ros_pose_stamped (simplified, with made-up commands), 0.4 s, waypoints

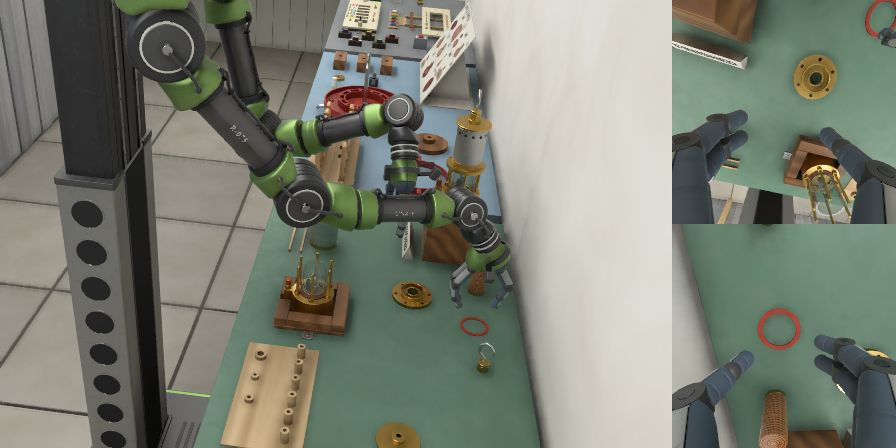R 687 -31 917, -2 -1 -100, -100 -6 2, 62, tips 0 -40 145, 12 39 146, -12 39 147. L 498 95 1021, 0 0 -100, 19 -98 0, 74, tips 0 46 145, 12 -45 147, -12 -45 146. Base. Camera 421 -1333 1901, -3 84 -54, 99 9 8
right_pose: {position: {x: 0.6867, y: -0.0308, z: 0.9167}, orientation: {x: 0.729, y: -0.684, z: -0.006, w: 0.010}}
right_gripper: {position: 0.0620}
right_thumb: {thumb_x: 0.0000, thumb_y: -0.0401, thumb_z: 0.1453}
right_index: {index_x: 0.0115, index_y: 0.0389, index_z: 0.1464}
right_middle: {middle_x: -0.0115, middle_y: 0.0390, middle_z: 0.1466}
left_pose: {position: {x: 0.4984, y: 0.0952, z: 1.0206}, orientation: {x: 0.995, y: 0.097, z: 0.000, w: 0.001}}
left_gripper: {position: 0.0743}
left_thumb: {thumb_x: 0.0000, thumb_y: 0.0464, thumb_z: 0.1455}
left_index: {index_x: 0.0115, index_y: -0.0451, index_z: 0.1467}
left_middle: {middle_x: -0.0115, middle_y: -0.0450, middle_z: 0.1462}
base: {forward: 0.0000, left: 0.0000, turn_left: 0.000}

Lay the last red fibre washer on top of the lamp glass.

right_pose: {position: {x: 0.6897, y: -0.0337, z: 0.8643}, orientation: {x: 0.730, y: -0.684, z: -0.001, w: 0.001}}
right_gripper: {position: 0.0621}
right_thumb: {thumb_x: 0.0000, thumb_y: -0.0403, thumb_z: 0.1453}
right_index: {index_x: 0.0115, index_y: 0.0386, index_z: 0.1463}
right_middle: {middle_x: -0.0115, middle_y: 0.0393, middle_z: 0.1467}
left_pose: {position: {x: 0.4977, y: 0.0946, z: 1.0209}, orientation: {x: 0.995, y: 0.097, z: 0.001, w: 0.001}}
left_gripper: {position: 0.0749}
left_thumb: {thumb_x: 0.0000, thumb_y: 0.0468, thumb_z: 0.1454}
left_index: {index_x: 0.0115, index_y: -0.0452, index_z: 0.1462}
left_middle: {middle_x: -0.0115, middle_y: -0.0453, middle_z: 0.1462}
base: {forward: 0.0001, left: 0.0000, turn_left: 0.000}
